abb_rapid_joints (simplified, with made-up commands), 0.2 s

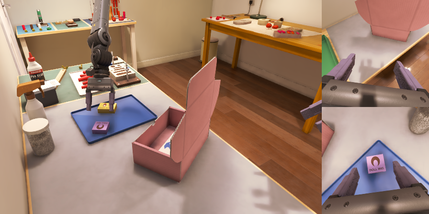R joints -38 59 -9 97 -8 -13 -124, 322 -474 93, 57 7 -82, 11 -99 0, 82. L joints 75 53 -120 82 -9 37 -149, 507 221 231, 11 -80 -59, -96 7 -27, 94. Torso joints 683. Base. Camera 1064 -110 580, -84 -13 -52, -15 99 0
T_ROB_R: MoveAbsJ [-38.1,59.2,-8.8,97.4,-8.3,-12.8,-123.7], v10, fine, tool0;
T_ROB_R: g_MoveTo 81.8;
T_ROB_L: MoveAbsJ [75.4,53.1,-120.1,81.9,-9.3,37.2,-149.5], v10, fine, tool0;
T_ROB_L: g_MoveTo 94.0;
Set_torso [683.4];
Set_base [0.0,0.0,0.0];

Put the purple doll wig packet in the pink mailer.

T_ROB_R: MoveAbsJ [-37.3,58.7,-9.4,96.9,-8.3,-13.0,-124.1], v20, fine, tool0;
